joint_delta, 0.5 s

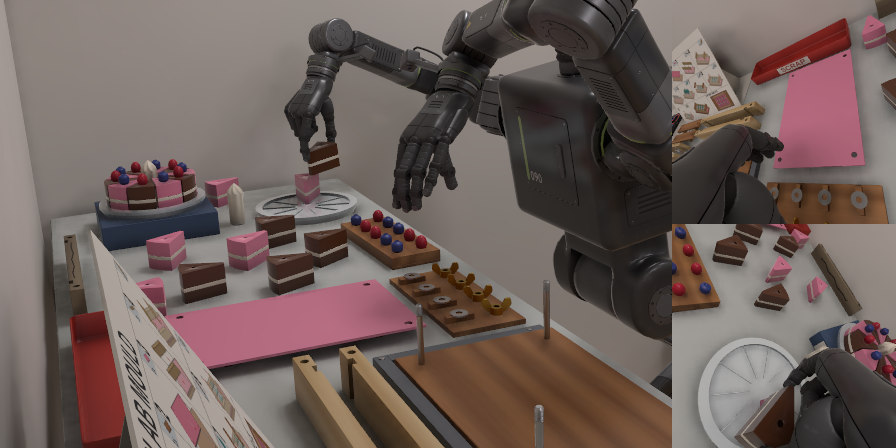R joints 114 101 -79 109 108 -88 -23, 343 -469 977, -9 -7 -99, 82 56 -12, 43, tips 15 8 124, 14 87 126, 6 45 63, -10 43 56, -22 42 51. L joints 144 28 -98 131 100 -98 127, 355 99 1014, 0 0 -100, -86 -50 0, 96, tips 15 12 123, 21 -106 124, 4 -106 125, -13 -107 122, -28 -104 102. Torso joints 187. Base. Camera 841 1257 1337, -28 -92 -28, -95 31 -7

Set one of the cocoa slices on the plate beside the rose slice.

R476519472518492544480485t501512500i501487500m500499500r500500500l501499500 B500500500
